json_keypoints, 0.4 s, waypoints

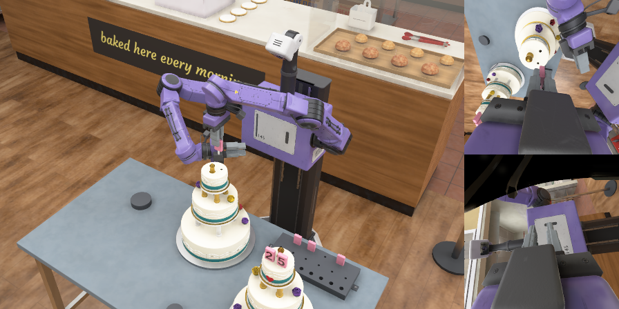R 327 -21 1070, -66 75 1, 0 0 -100, 22. L 476 -26 1195, 0 0 -100, -100 -5 0, 11. Base. Camera 1544 808 2202, -64 -46 -62, -59 81 1
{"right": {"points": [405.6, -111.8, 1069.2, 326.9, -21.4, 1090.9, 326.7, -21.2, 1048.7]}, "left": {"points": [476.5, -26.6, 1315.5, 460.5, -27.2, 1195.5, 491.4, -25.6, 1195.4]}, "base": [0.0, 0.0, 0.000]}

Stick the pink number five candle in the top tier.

{"right": {"points": [405.8, -111.3, 1069.2, 327.1, -20.8, 1091.0, 326.9, -20.7, 1048.7]}, "left": {"points": [484.2, -49.8, 1306.3, 474.7, -50.5, 1186.3, 494.7, -49.5, 1186.3]}}
